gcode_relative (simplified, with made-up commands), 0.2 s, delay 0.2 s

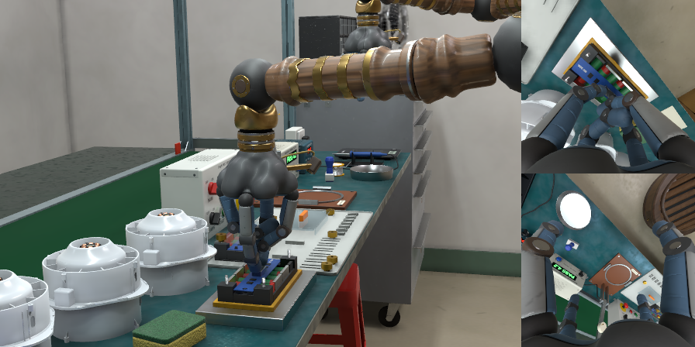R 622 -348 275, 0 0 -100, 0 100 0, 195, tips 0 -110 179, 109 0 179, 0 109 179, -109 0 179. L 641 568 75, 2 0 -100, -100 -3 -2, 0, tips 0 -14 154, 17 0 182, 0 25 113, -16 0 181. Base. Camera 273 1627 426, 32 -93 -18, -95 -32 -3

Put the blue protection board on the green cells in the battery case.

T2 G91 G1 X0.4 Y0.0 Z-3.0
